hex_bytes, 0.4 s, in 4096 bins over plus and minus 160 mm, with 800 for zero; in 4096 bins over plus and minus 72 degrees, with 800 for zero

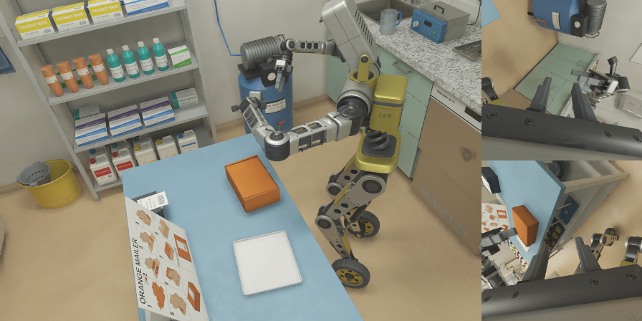R 72 987 1616, -30 70 -65, 30 71 64, 44. L -16 959 1456, 26 50 83, 14 -87 48, 34. Base. Camera 1165, -8 66 75, 99 11 0

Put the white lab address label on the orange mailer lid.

8027F980280080080098C7FE7F97EE800800800B0DC22868943
